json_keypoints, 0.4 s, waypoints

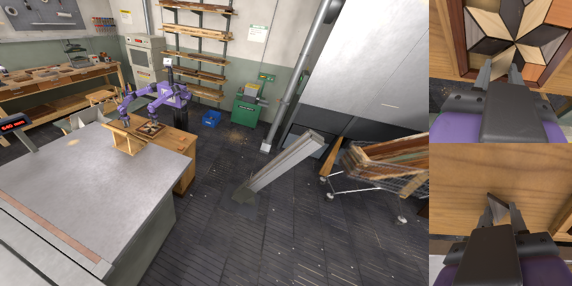R 590 -278 26, 0 0 -100, -28 96 0, 37. L 460 19 76, 0 0 -100, 0 -100 0, 37. Base. Camera 1637 1173 1115, -73 -24 -64, -39 92 10
{"right": {"points": [589.4, -277.4, 146.4, 597.6, -304.9, 26.4, 581.6, -250.5, 26.3]}, "left": {"points": [459.5, 18.8, 195.6, 459.5, -9.6, 75.6, 459.7, 47.6, 75.7]}, "base": [0.0, 0.0, 0.000]}

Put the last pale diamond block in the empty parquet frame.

{"right": {"points": [589.3, -277.4, 146.5, 596.2, -300.3, 26.6, 582.8, -255.1, 26.4]}, "left": {"points": [459.9, 19.9, 184.9, 459.7, -3.7, 64.9, 460.1, 44.0, 65.0]}}
